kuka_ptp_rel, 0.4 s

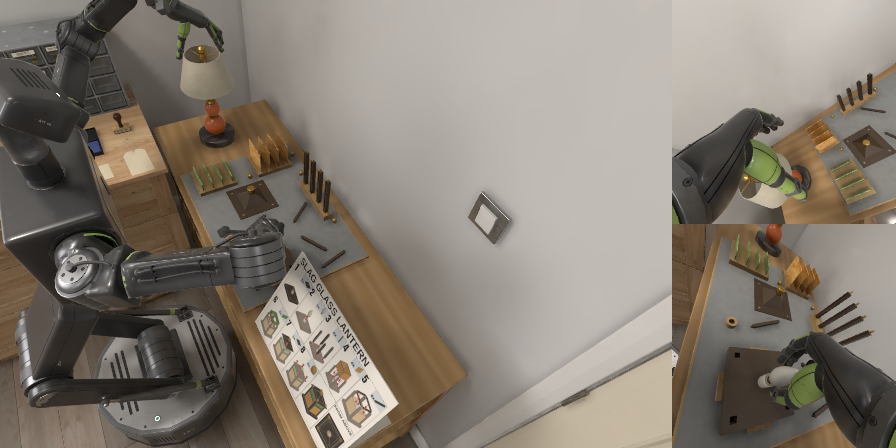R joints 110 30 -142 112 -124 14 -134, 430 -77 111, -1 -2 -100, 50 86 -2, 36, tips 15 21 125, 24 72 125, 6 72 126, -10 40 66, -21 39 60. L joints 121 67 -76 99 89 -98 32, 447 356 499, 0 0 -100, -100 0 0, 96, tips 15 12 123, 21 -106 124, 4 -106 125, -13 -107 122, -28 -104 102. Torso joints 433. Base. Camera 192 -756 1130, 36 51 -78, 86 -50 8

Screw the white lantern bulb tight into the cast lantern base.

R: GRIP(22.7)
R: SET_thumb({thumb_x 0.1, thumb_y 1.2, thumb_z 0.1})
R: SET_index({index_x 0.0, index_y -5.4, index_z 0.0})
R: SET_middle({middle_x 0.0, middle_y -6.4, middle_z 0.1})
